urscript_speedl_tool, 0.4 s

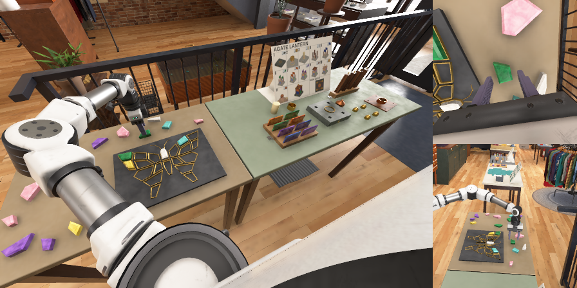R -340 531 547, 0 100 0, -38 0 93, 53. Base. Camera 575, 0 76 65, 100 0 0

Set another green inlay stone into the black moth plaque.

speedl(in_tool([0.001, -0.007, 0.056, 0.00, 0.00, 0.00]), a=5)
rq_move(132)
set_base([0.000, 0.000, 0.000])
